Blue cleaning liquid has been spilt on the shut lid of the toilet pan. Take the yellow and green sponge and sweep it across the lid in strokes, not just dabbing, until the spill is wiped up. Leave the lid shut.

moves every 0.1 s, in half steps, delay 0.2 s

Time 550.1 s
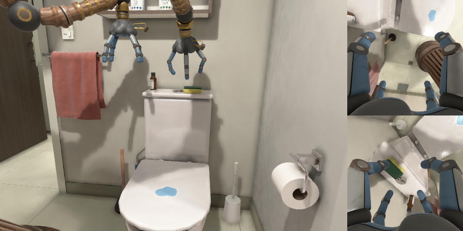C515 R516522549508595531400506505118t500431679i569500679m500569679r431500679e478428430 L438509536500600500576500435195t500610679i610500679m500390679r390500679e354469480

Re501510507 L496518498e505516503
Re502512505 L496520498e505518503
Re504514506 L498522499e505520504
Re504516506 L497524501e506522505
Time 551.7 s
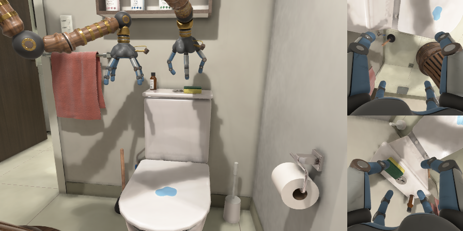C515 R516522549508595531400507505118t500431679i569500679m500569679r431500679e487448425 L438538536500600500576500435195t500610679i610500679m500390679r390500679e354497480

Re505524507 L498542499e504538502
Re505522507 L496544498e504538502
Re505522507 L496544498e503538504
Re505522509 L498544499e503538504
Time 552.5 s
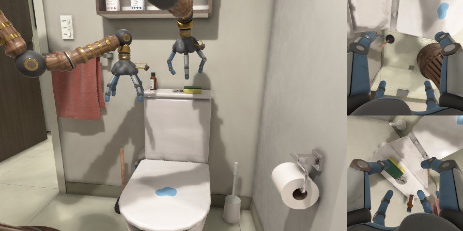C515 R516522549508595531400506505118t500431679i569500679m500569679r431500679e491459424 L438557535500600500576500435195t500610679i610500679m500390679r390500679e354515480

Re503522508 L497540501e505538504
Re503522508 L497540501e505538504
Re502522510 L498540499e505538504
Re502520510 L498540499e504538502
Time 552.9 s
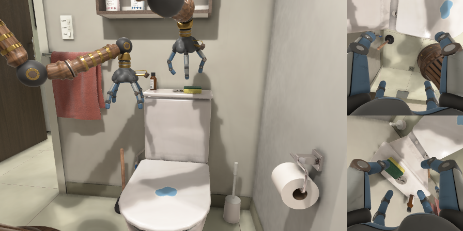C515 R516522549508595531400507505118t500431679i569500679m500569679r431500679e493464424 L438565536500600500576500435195t500610679i610500679m500390679r390500679e354525480

Re502520510 L498538499e504538502
Re502520510 L498538499e505538504
Re502520510 L498540499e503538504
Re502518510 L497538501e503538504
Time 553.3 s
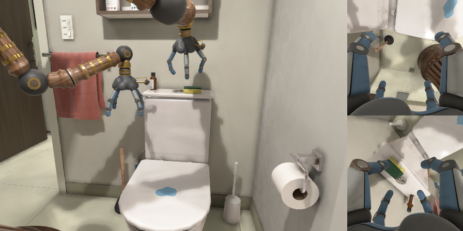C515 R516522549508595531400506505118t500431679i569500679m500569679r431500679e494469424 L438576535500600500576500435195t500610679i610500679m500390679r390500679e354534480

Re502520510 L496538500e504538502
Re501520512 L498538499e504538502
Re501520512 L498538499e505538504
Re501520512 L498536499e505538504
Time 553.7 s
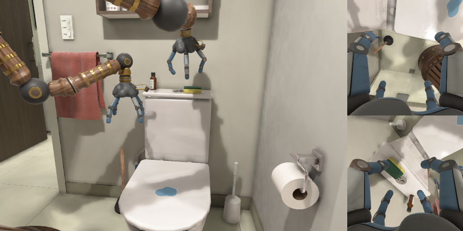C515 R516522549508595531400506505118t500431679i569500679m500569679r431500679e495474425 L438583535500600500576500435195t500610679i610500679m500390679r390500679e354543480

Re499520511 L498534499e505538504
Re499518511 L498532499e505538504
Re499516511 L497532501e505534503
Re499516511 L497530501e505530503
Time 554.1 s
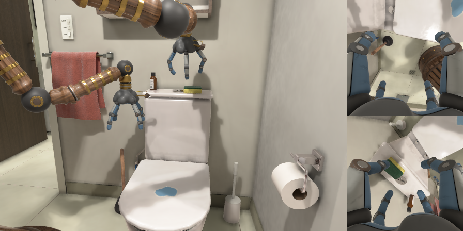C515 R516522549508595531400506505118t500431679i569500679m500569679r431500679e496478425 L438592535500600500576500435195t500610679i610500679m500390679r390500679e354552480

R496500498e497514510 L498528499e503526504
Re497512510 L498526499e503524504
Re497510510 L498524499e504522502
Re497510510 L498522499e504522502
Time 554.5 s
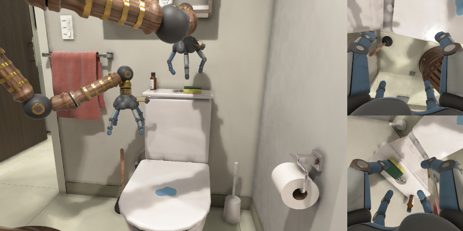C515 R516522549508595531400506505118t500431679i569500679m500569679r431500679e497481426 L438598535500600500576500435195t500610679i610500679m500390679r390500679e355559480

Re497510510 L498520499e503518504
Re497508510 L497516501e503516504
Re496508509 L497514501e503514504
L498514499e504512502
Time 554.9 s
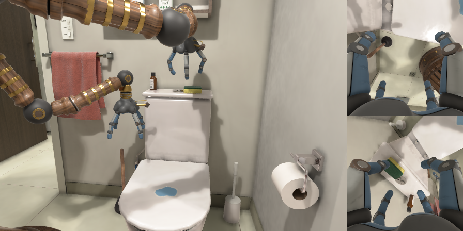C515 R516522549508595531400506505118t500431679i569500679m500569679r431500679e497483427 L438603536500600500576500435195t500610679i610500679m500390679r390500679e355563480

L498512499e504508502
L498508499e503506504
L498506499e503504504
Le504502502
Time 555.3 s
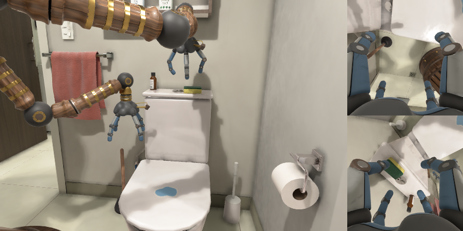C515 R516522549508595531400506505118t500431679i569500679m500569679r431500679e497484427 L438605535500600500576500435195t500610679i610500679m500390679r390500679e355566480

hold
hold
R504510511
R510520525
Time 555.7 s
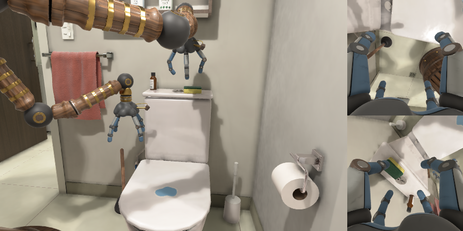C515 R516522549508595531400506505118t500431679i569500679m500569679r431500679e497485427 L438606535500600500576500435195t500610679i610500679m500390679r390500679e355567480

R517532539499500502500
R523538549
R525542554499502502500
R523542553
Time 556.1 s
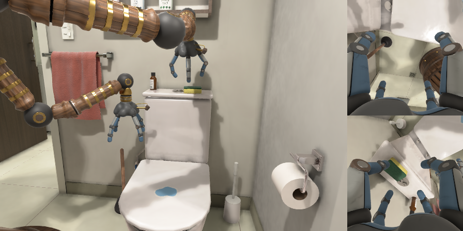C515 R520529557506595530400505505118t500431679i569500679m500569679r431500679e492484436 L438606535500600500576500435195t500610679i610500679m500390679r390500679e355566480

R518542545
R515542534499500497500 L498500499
R509538522
R502534514
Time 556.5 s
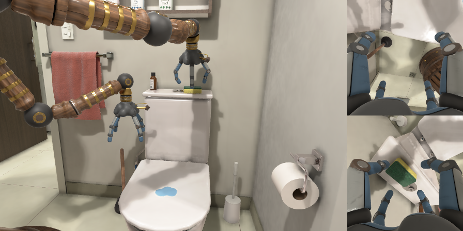C515 R525539567505596529400503505118t500431679i569500679m500569679r431500679e480481450 L438606535500600500576500435195t500610679i610500679m500390679r390500679e355567480

R502530505
R499526502
R496514498
hold
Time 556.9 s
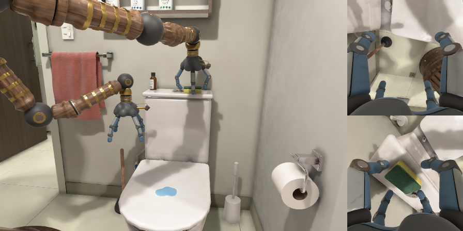C515 R526546570505596529400504505118t500431679i569500679m500569679r431500679e475481455 L438606535500600500576500435195t500610679i610500679m500390679r390500679e355567480

hold
hold
hold
hold
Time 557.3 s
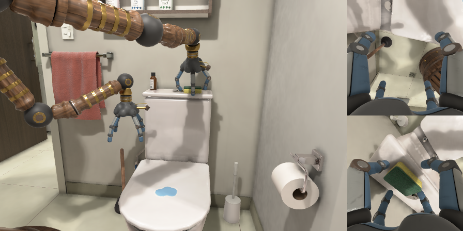C515 R526547570506595529400504505118t500431679i569500679m500569679r431500679e476482455 L438606535500600500576500435195t500610679i610500679m500390679r390500679e355567480

hold
R494498495 L498498499
hold
hold
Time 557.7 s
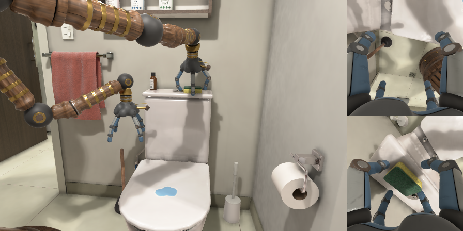C515 R526547570506595529400504505118t500431679i569500679m500569679r431500679e476482455 L438606536500600500576500435195t500610679i610500679m500390679r390500679e355567480

R495496496
hold
R495500496
R496506494500502500500
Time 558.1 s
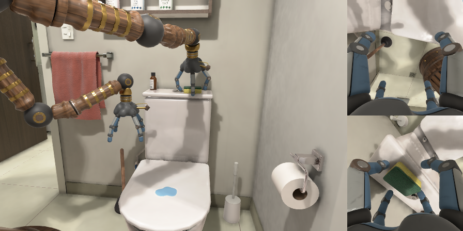C515 R526547569506595529400504505118t500431679i569500679m500569679r431500679e476482454 L438606535500600500576500435195t500610679i610500679m500390679r390500679e355567480

R495506491497502501500t500506500i494500500m500494500r506500500
R495502487496500500500t500511500i489500500m500489500r511500500
R494498484496500500500t500512500i488500500m500488500r512500500
R495496478493500501500t500512500i488500500m500488500r512500500
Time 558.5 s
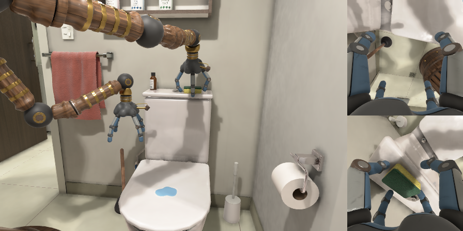C515 R526548568506596527400504506103t500439679i562500679m500562679r438500679e476483454 L438606536500600500576500435195t500610679i610500679m500390679r390500679e355567480

R495494478491500500500t500513500i487500500m500487500r513500500
R495494482492500498500t500513500i487500500m500487500r513500500
R494494486494500499500i487500499m500486499r514500499
Rt500499499i487500500m499499499r514500499
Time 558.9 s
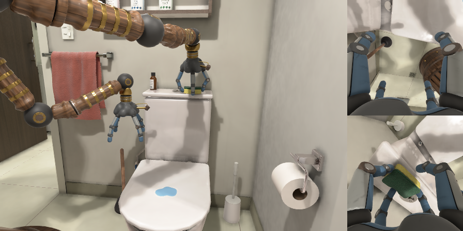C515 R526548564506597522400505506082t500451680i547500679m501553680r449500680e476482454 L438606535500600500576500435195t500610679i610500679m500390679r390500679e355567480

Ri488500500r511500499
R496498494t500502499m499496499r503500499
Rt500511498i499500498m499488497r505500497
Rt500514497i497500496m499483496r510500496
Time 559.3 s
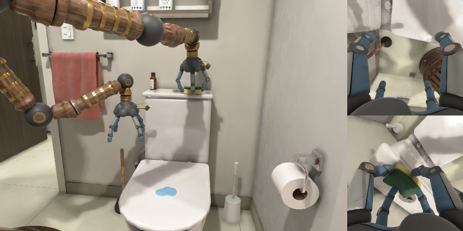C515 R526547564506598521400505506088t500447680i535500679m501554680r455500680e476482454 L438606535500600500576500435195t500610679i610500679m500390679r390500679e355567480

Rt500514496i494500495m499482495r514500495
Ri494500497
hold
Rm498488497
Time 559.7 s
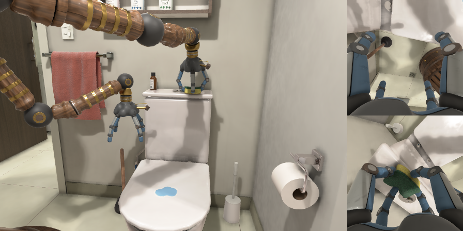C515 R526548564506598521400505506070t500456678i532500676m502546678r459500678e476482454 L438606535500600500576500435195t500610679i610500679m500390679r390500679e355567480

hold
Rr509500497
hold
Ri496500499
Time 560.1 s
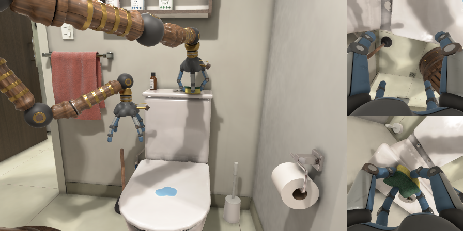C515 R526547564506598521400505506067t500457678i532500676m502544678r460500677e476482454 L438606535500600500576500435195t500610679i610500679m500390679r390500679e355567480

Rr509500497
Rt500508498
hold
Rr509500497
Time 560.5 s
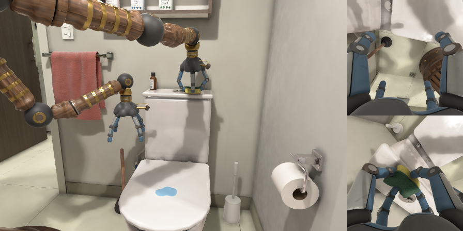C515 R526547564506598521400505506067t500457678i531500676m502543678r461500677e476482454 L438606535500600500576500435195t500610679i610500679m500390679r390500679e355567480

Ri496500499m498489497r510500497
hold
Rt500507498
Rt500508498i495500498
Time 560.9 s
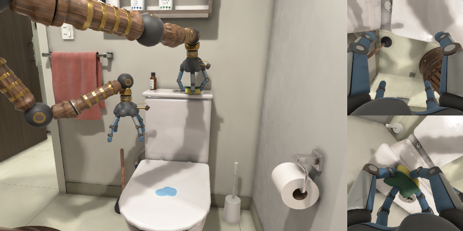C515 R526547564506598521400505506065t500458678i531500676m502543678r461500677e476482454 L438606535500600500576500435195t500610679i610500679m500390679r390500679e355567480

Rm498489497
R495490493r510500497
R494474488
R493460477i495500498m498488496
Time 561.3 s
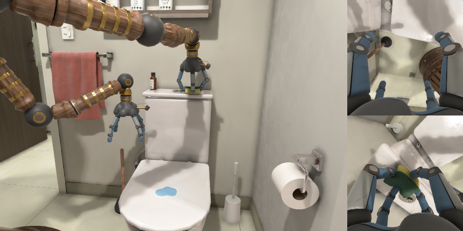C515 R526546563506598521400505506064t500459678i531500676m502542678r462500678e477482453 L438606536500600500576500435195t500610679i610500679m500390679r390500679e355567480

R491450460t500508497e543496457
R486460442
R481482429r510500497
R477502420
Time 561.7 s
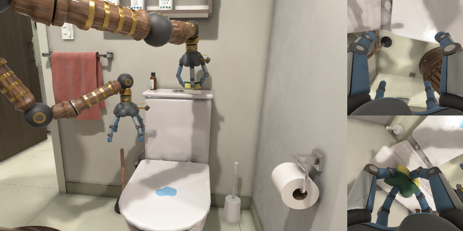C515 R524538556507598521400506506063t500459678i530500676m502542678r462500678e488483442 L438606535500600500576500435195t500610679i610500679m500390679r390500679e355567480

R475518414
R474536412
R475554414e523556425
R477568424e514556429
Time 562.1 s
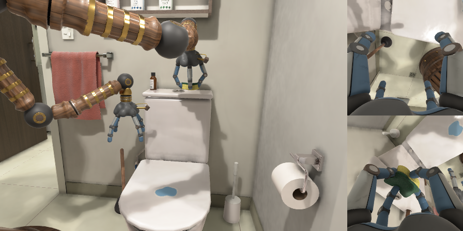C515 R519542537507597522400506506063t500459678i530500676m502542678r463500678e498495421 L438606535500600500576500435195t500610679i610500679m500390679r390500679e355567480

R480580435
R482588445
R483590452
R482592454
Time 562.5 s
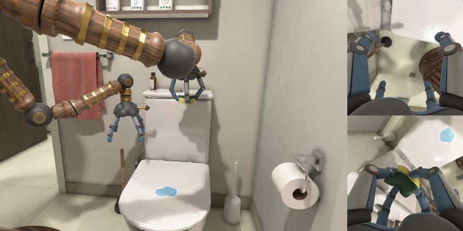C515 R515562521506598521400505506063t500459678i530500676m502542678r463500678e500509405 L438606535500600500576500435195t500610679i610500679m500390679r390500679e355567480

R484592455e485554457
R485592453e483550456
R485590453
R485590453
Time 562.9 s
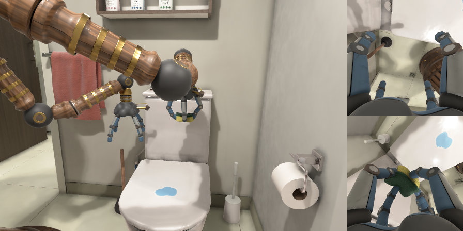C515 R512582511506598521400505506063t500459678i530500676m502542678r463500678e497522394 L438606535500600500576500435195t500610679i610500679m500390679r390500679e355567480

R484590455
R484590455
R484592455e474544463
R484592455
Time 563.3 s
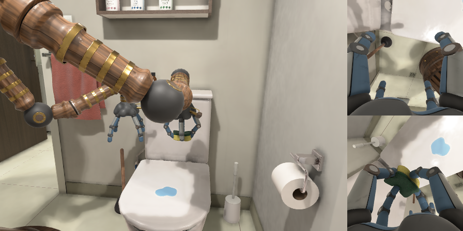C515 R509603501506598521400505506063t500459678i530500676m502542678r463500678e491534384 L438606535500600500576500435195t500610679i610500679m500390679r390500679e355567480

R486590455
R487590458
R490582466
R491574478
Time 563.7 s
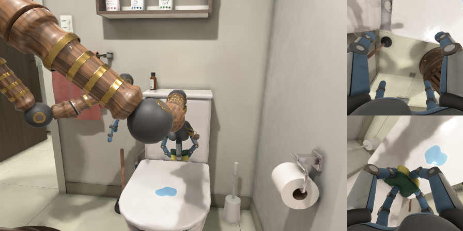C515 R507624492506598521400504506063t500459678i530500676m502542678r463500678e484543376 L438606535500600500576500435195t500610679i610500679m500390679r390500679e355567480

R495566487
R497562492
R497550496
R496538498
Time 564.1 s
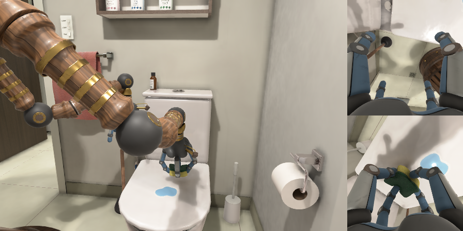C515 R506639489505598521400504506063t500459678i530500676m502542678r463500678e479549375 L438606535500600500576500435195t500610679i610500679m500390679r390500679e355567480

R498518499
hold
hold
hold
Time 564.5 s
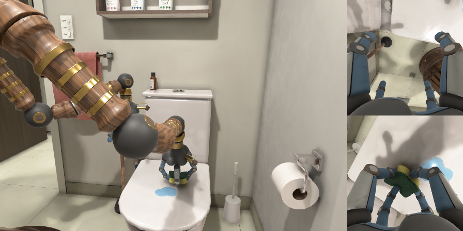C515 R506643489506598521400505506063t500459678i530500676m502542678r463500678e477550376 L438606535500600500576500435195t500610679i610500679m500390679r390500679e355567480

hold
R499498502
R501496503
R501496503
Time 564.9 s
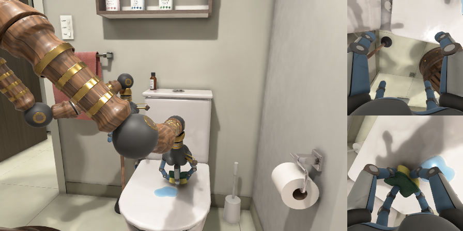C515 R506643489506598521400505506063t500459678i530500676m502542678r463500678e477550376 L438606535500600500576500435195t500610679i610500679m500390679r390500679e355567480

hold
hold
hold
R498502499
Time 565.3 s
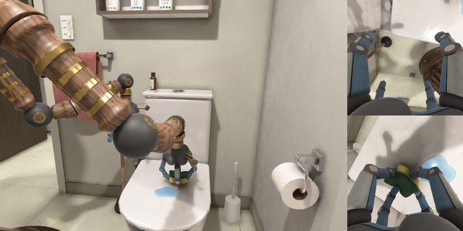C515 R506643490506598521400505506063t500459678i530500676m502542678r463500678e477550376 L438606535500600500576500435195t500610679i610500679m500390679r390500679e355567480

R498506499
R498508499
R498510499
R497510501
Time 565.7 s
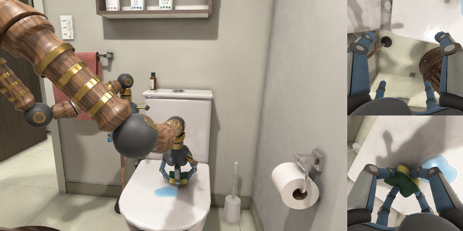C515 R507644489506598521400505506063t500459678i530500676m502542678r463500678e477550376 L438606535500600500576500435195t500610679i610500679m500390679r390500679e355567480

R497508501
R498510499
R498512499e504496511
R498496499e502498505
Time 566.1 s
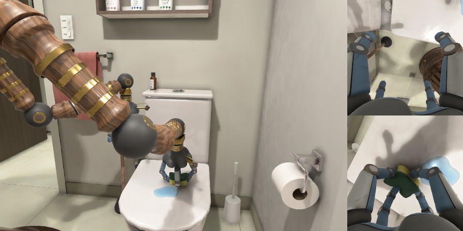C515 R506646489506598521400505506063t500459678i530500676m502542678r463500678e476551377 L438606535500600500576500435195t500610679i610500679m500390679r390500679e355567480

hold
hold
hold
hold
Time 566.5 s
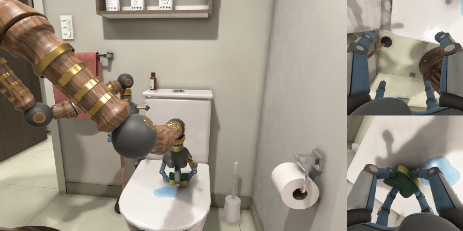C515 R507646489506598521400505506063t500460678i530500676m502542678r463500678e476551377 L438606535500600500576500435195t500610679i610500679m500390679r390500679e355567480

hold
hold
hold
R502500477
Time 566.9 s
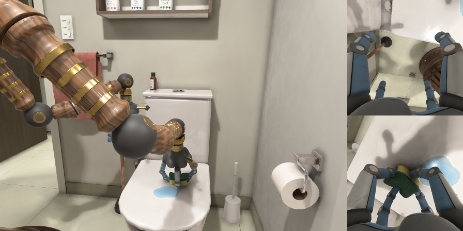C515 R507646489506598521400505506063t500460678i530500676m502542678r463500678e476551377 L438606535500600500576500435195t500610679i610500679m500390679r390500679e355567480

R506502452
R502502432
R495502422
R495500420
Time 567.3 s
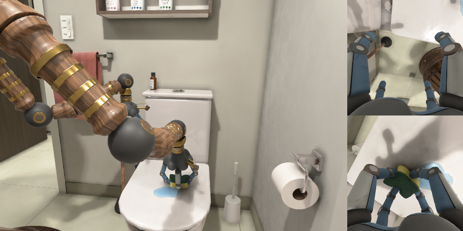C515 R507646481506597521400505506063t500460678i529500676m502542678r463500678e474552368 L438606535500600500576500435195t500610679i610500679m500390679r390500679e355567480

R495500420
R493500423
R494498430
R495488442
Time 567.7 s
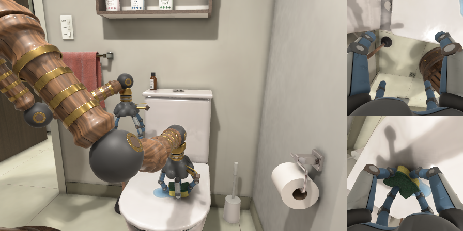C515 R506646464506597522400505506063t500460678i529500676m502542678r463500678e470554352 L438606535500600500576500435195t500610679i610500679m500390679r390500679e355567480

R495478451
R496472454
R496476454
R496496462
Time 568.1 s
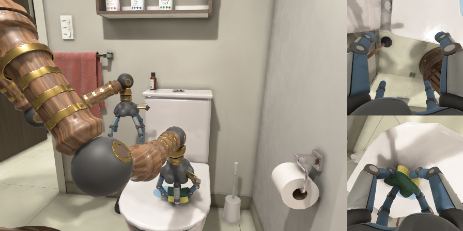C515 R506641451506598521400505506063t500460678i530500676m502542678r463500678e467553341 L438606535500600500576500435195t500610679i610500679m500390679r390500679e355566480

R497516474
R499524488
R492522498
R455512509
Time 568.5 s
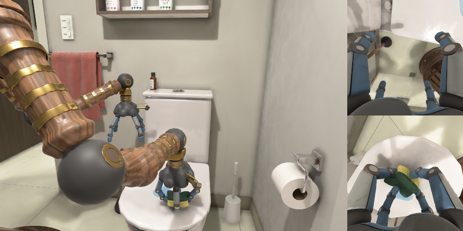C515 R505645446506598521400505506063t500460678i530500676m502542678r463500678e465552336 L438606535500600500576500435195t500610679i610500679m500390679r390500679e355566480

R418504518
R399502533
R402500546e473530529
R420500564e480532550
